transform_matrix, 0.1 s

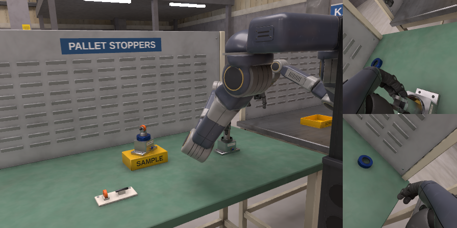R 574 -350 172, -1 0 -100, 98 18 -1, 80, tips 15 -1 125, 24 94 125, 6 94 125, -10 40 66, -21 39 59. L 473 -58 101, -2 -1 -100, -75 67 1, 21, tips 15 -27 124, 24 -63 125, 7 -63 125, -10 -43 56, -22 -42 51. Base. Camera -445 729 455, 86 -47 -22, -48 -87 -4
right matrix: -0.178 0.984 -0.008 0.574 0.984 0.178 -0.003 -0.350 -0.001 -0.008 -1.000 0.172; gripper: 0.080; thumb: 0.015 -0.001 0.125; index: 0.024 0.094 0.125; middle: 0.006 0.094 0.125; ring: -0.010 0.040 0.066; little: -0.021 0.039 0.059
left matrix: -0.665 -0.746 -0.021 0.473 -0.746 0.665 -0.012 -0.058 0.023 0.008 -1.000 0.101; gripper: 0.021; thumb: 0.015 -0.027 0.124; index: 0.024 -0.063 0.125; middle: 0.007 -0.063 0.125; ring: -0.010 -0.043 0.056; little: -0.022 -0.042 0.051
base: 0.000 0.000 0.000

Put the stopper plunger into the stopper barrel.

right matrix: -0.178 0.984 -0.008 0.573 0.984 0.178 -0.004 -0.349 -0.003 -0.008 -1.000 0.172
left matrix: -0.665 -0.747 -0.021 0.474 -0.747 0.665 -0.012 -0.058 0.023 0.007 -1.000 0.087; gripper: 0.006; thumb: 0.018 -0.054 0.114; index: 0.021 -0.049 0.120; middle: 0.005 -0.049 0.119; little: -0.021 -0.041 0.052
